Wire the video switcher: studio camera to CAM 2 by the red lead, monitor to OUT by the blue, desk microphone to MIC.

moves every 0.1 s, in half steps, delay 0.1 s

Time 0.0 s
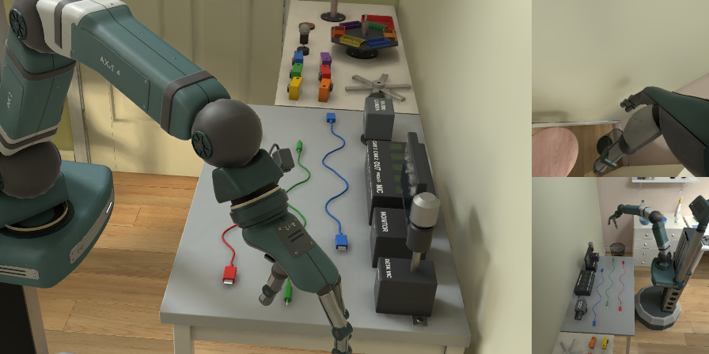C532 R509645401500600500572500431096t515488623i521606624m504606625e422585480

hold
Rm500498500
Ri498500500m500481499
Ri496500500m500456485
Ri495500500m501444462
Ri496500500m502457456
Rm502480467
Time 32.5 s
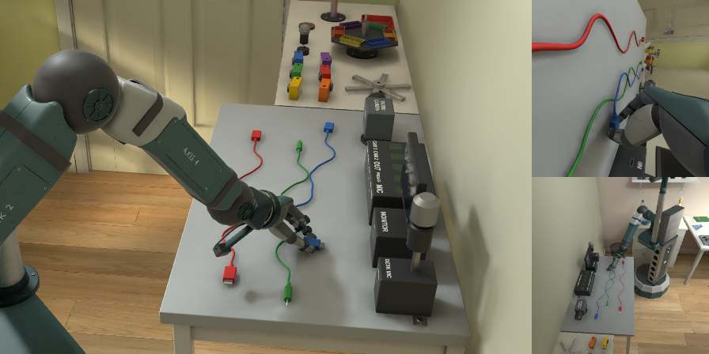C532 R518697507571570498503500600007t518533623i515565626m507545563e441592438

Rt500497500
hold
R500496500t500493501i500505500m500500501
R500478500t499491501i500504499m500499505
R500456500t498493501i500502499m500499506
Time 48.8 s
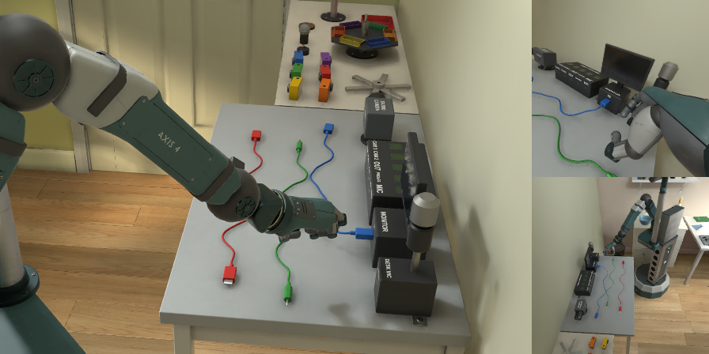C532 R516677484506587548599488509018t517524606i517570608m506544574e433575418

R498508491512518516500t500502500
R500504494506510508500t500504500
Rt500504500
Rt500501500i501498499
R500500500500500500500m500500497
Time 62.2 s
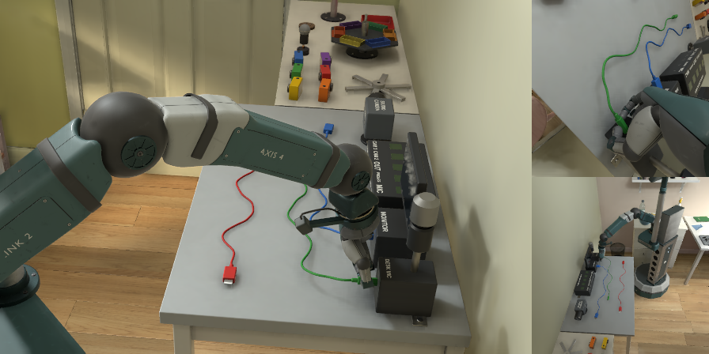C532 R540692471532583455505546589007t518531605i519561607m507545563e456600428

R498488499i499501500m500499505
R494474500t500496501i499504501m500499506
R486458511502498499500i499504500m500500506
R475446522506500495500i499504500m499500506
R450442521516510488500i499502500m499499505
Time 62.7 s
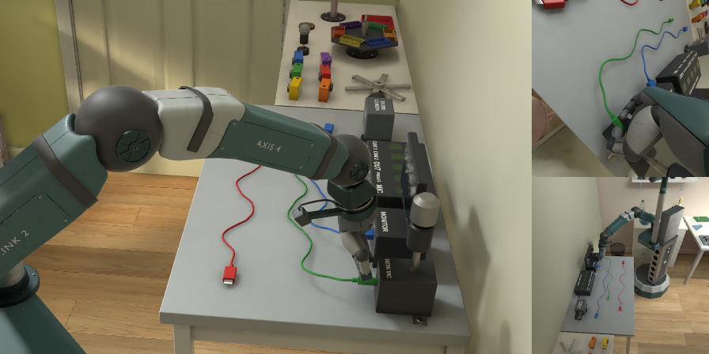C532 R539687472532583455505546589010t518529606i518565608m507544568e454597428

R428446510529520479500m500499504
R419456499536526477500t499500500i500499500
R421470493540528478500m500500501
R423480492544526479500
R424482488543524481500
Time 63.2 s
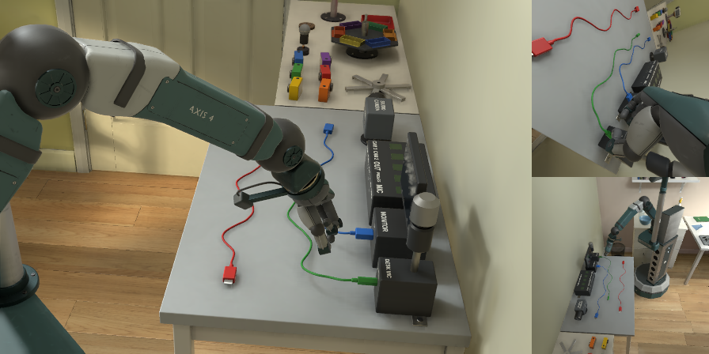C532 R523675475540587471527519594012t517528606i517566608m506544574e435576420

R434484489539518487500
R450488494530514490500
R471494498518506495500
R490498499507502498500
hold
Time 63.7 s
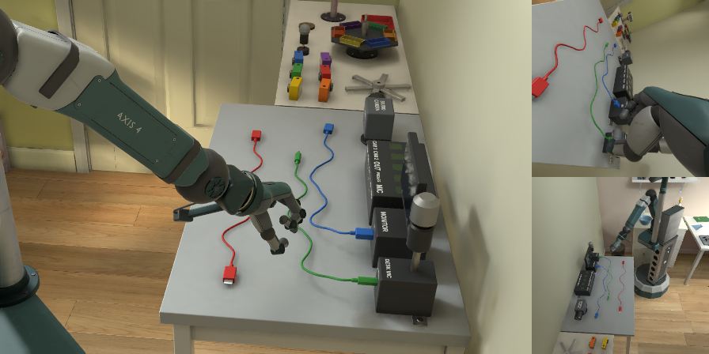C532 R508671474548587491541486590012t517528606i517566608m506543574e422568412

hold
hold
B498500498
B493500494
B487500490
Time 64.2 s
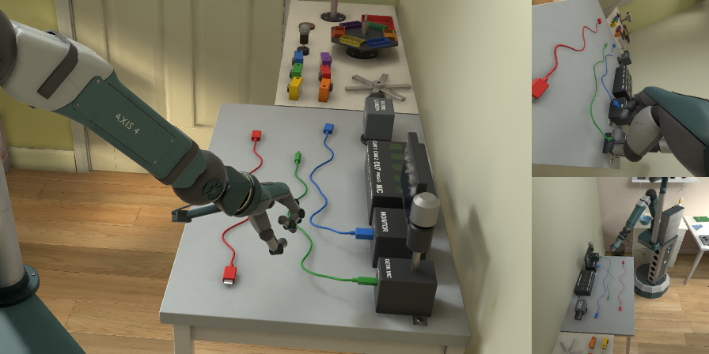C532 R508671474548587491542486590012t517528606i517566608m506543574e422568412

B482500486
B477500482
B473501477
R501500498 B468501473
B463501470
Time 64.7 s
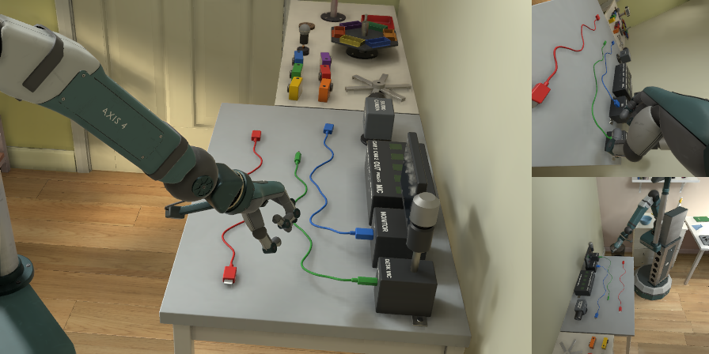C532 R506671474548587488547486587012t517528606i517566608m506543574e416568418

B458501467
B454502462
B450502458
B446502456
R500498500500500500500 B443502454
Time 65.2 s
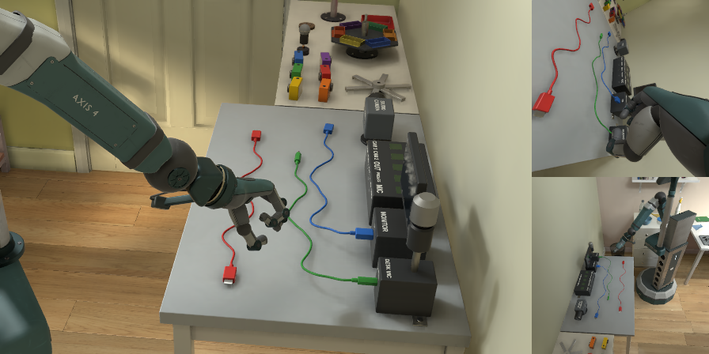C532 R500671475546587482558486580012t517528606i517566608m506543574e404568431

B439503450
B436503447
B433504445
B431504443
B429504442
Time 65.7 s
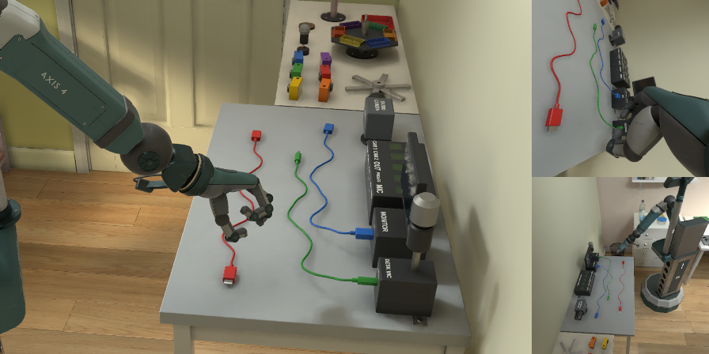C532 R492671478542587474572486568012t517528606i517566608m506543574e390568453

B427504442
B426504439
B425505438
B424505437
B423505438
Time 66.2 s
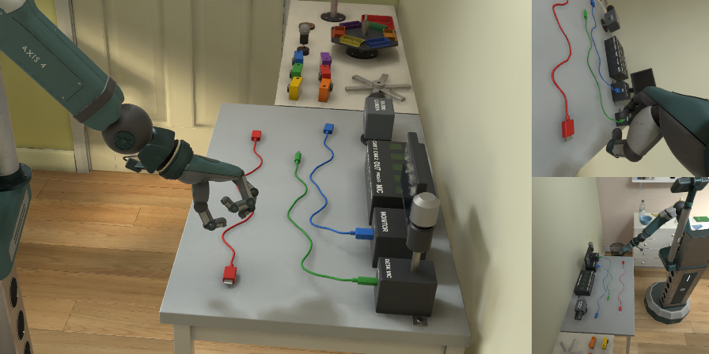C532 R484671483535587465585486550012t517528606i517566608m506543574e379568482

B423505439
B423505438
B424505439
B425505440
B427505441
